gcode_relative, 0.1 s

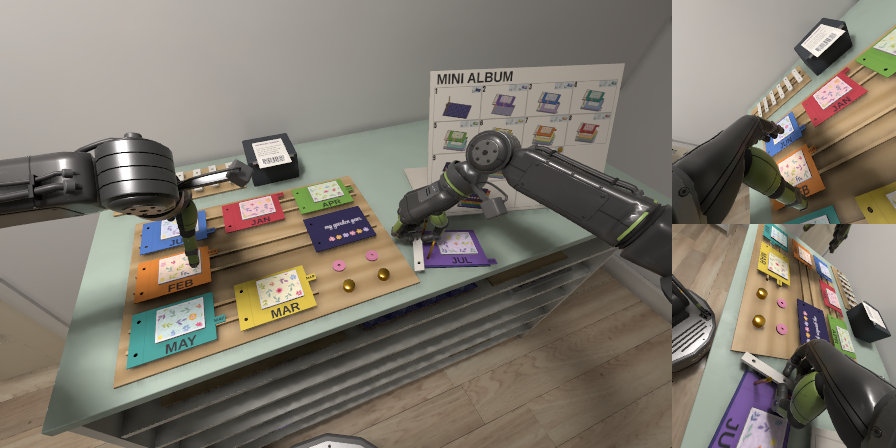R 512 -118 812, 0 -12 -99, -1 99 -12, 4, tips 18 33 106, 18 60 108, 6 44 66, -10 41 59, -22 41 53. L 412 291 897, -4 11 -99, -87 -50 -2, 96, tips 15 10 124, 21 -104 125, 4 -104 125, -12 -104 122, -28 -103 103. Base. Head 6 46. Camera 102 9 1271, 69 7 -72, 10 -100 0

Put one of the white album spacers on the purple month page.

T1 G91 G1 X0.0 Y0.0 Z0.0 A0.0 B0.0 C0.0 S1.4
